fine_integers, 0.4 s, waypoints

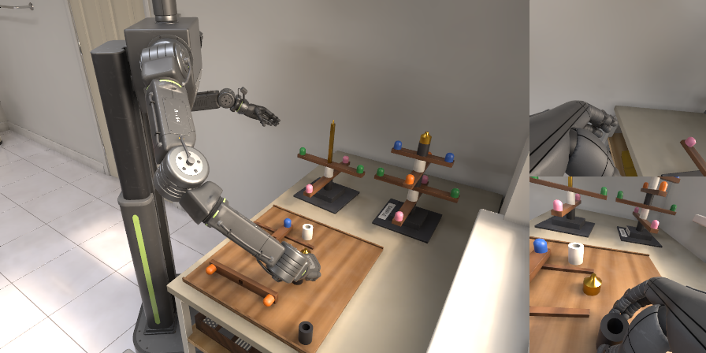R 388 -423 39, -20 41 -89, 90 43 0, 29, tips 12 18 104, 20 58 105, 5 59 105, -9 34 55, -18 33 50. L 370 258 200, 61 -61 -51, -63 -76 15, 81, tips 13 10 103, 18 -89 104, 3 -90 105, -11 -90 102, -24 -88 86. Base. Camera 257 -1151 742, 5 87 -49, 100 -6 -1
38849,-42342,3854,-14530,-23018,-3463,2856,1244,1764,10450,1964,5845,10536,524,5916,10524,-859,3407,5524,-1842,3292,4961,37000,25839,20037,22767,-7159,12074,8060,1265,1034,10330,1774,-8905,10425,333,-8955,10524,-1054,-9011,10210,-2364,-8789,8573,0,0,0

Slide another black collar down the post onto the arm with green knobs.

38845,-42329,3844,-14531,-23017,-3456,1170,1342,2490,10374,1979,5450,10459,527,5491,10455,-865,3412,5433,-1811,3296,4952,37020,25854,20025,22764,-7156,12074,8060,1265,1034,10330,1774,-8905,10425,333,-8954,10525,-1054,-9011,10210,-2365,-8789,8573,7,5,2
